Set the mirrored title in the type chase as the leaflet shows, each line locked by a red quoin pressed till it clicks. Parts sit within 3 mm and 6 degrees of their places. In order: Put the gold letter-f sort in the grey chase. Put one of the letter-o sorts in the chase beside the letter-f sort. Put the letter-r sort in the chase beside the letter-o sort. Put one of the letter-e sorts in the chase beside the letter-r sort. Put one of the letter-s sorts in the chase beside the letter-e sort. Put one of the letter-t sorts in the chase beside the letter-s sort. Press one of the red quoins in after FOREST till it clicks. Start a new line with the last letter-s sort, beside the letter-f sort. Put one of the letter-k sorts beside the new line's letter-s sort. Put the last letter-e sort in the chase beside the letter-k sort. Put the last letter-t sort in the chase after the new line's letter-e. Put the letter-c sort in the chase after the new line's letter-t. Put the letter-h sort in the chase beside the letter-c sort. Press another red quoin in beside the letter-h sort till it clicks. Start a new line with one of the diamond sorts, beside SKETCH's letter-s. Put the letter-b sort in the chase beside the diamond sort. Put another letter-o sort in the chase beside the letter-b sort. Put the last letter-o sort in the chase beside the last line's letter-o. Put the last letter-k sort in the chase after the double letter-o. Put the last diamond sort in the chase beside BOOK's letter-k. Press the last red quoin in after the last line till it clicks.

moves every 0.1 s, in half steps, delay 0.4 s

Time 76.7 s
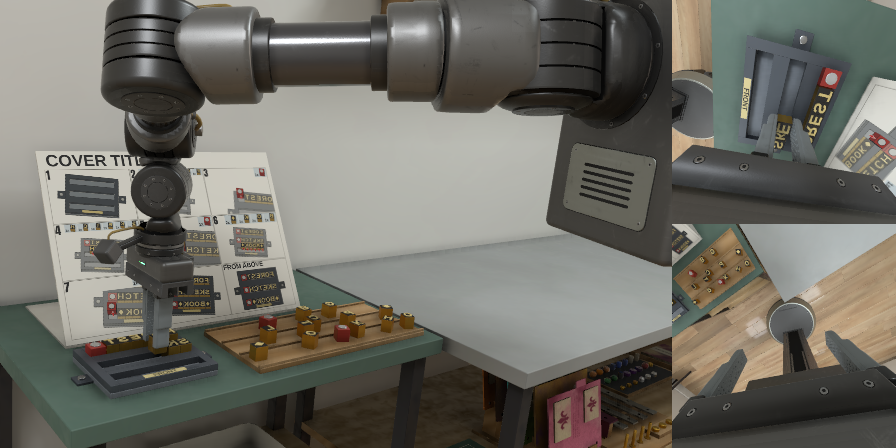C512 R586497508500600500593500538110e646418532 L447598483500600500435500576020e456501431

hold
L503502500500500500510
L503502500500500500506
hold
hold
L500496500
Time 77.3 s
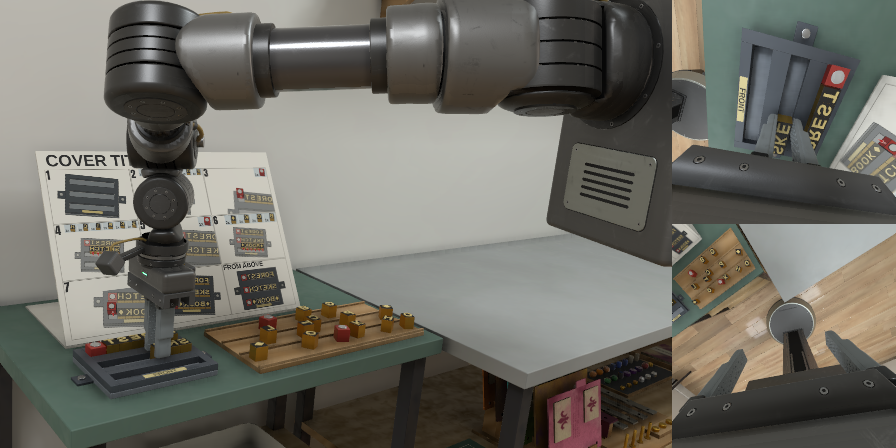C512 R586497508500600500593500538110e646418532 L448602484500600500436500576020e457502432

L500480500
L502464501
L512462510
L529470521
L556482542500502500500
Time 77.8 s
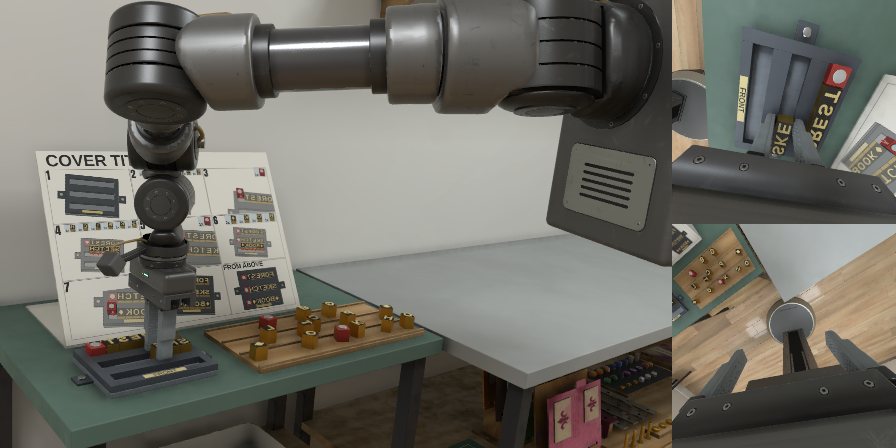C512 R586497508500600500593500538110e646418532 L448602484500600500436500576026e457503432

L579490558
L591496568e508502569
L593498570e513508578
L594498568500502500500e517510582
L596498567e522510583
